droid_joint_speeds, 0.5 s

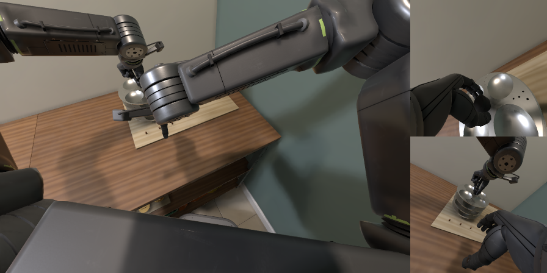R joints 115 2 -98 117 70 -70 108, 360 153 183, -6 17 -98, 95 32 0, 64, tips 12 1 105, 18 77 105, 3 77 105, -11 78 102, -23 77 91. L joints 125 47 -131 103 73 -79 105, 560 310 158, 0 -1 -100, -63 -78 0, 36, tips 13 -15 104, 20 -63 105, 6 -63 105, -9 -34 55, -18 -33 50. Torso joints 664. Base. Camera 124 11 501, 55 7 -83, 13 -99 0

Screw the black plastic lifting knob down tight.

[0.00, 0.00, 0.00, 0.00, 0.00, 0.00, 0.00, 0.20, 0.000, 0.000, 0.000, 0.000, 0.000, 0.000, 0.000, 0.000, 0.000, 0.000, 0.000, 0.000, 0.000, 0.000, 0.000, 0.01, -0.01, -0.02, 0.00, 0.01, 0.00, 0.02, 0.66, 0.000, -0.010, 0.000, 0.000, 0.010, 0.000, 0.000, 0.007, 0.000, 0.000, 0.000, 0.000, 0.000, 0.000, 0.000, 0.000, 0.000, 0.000, 0.000]
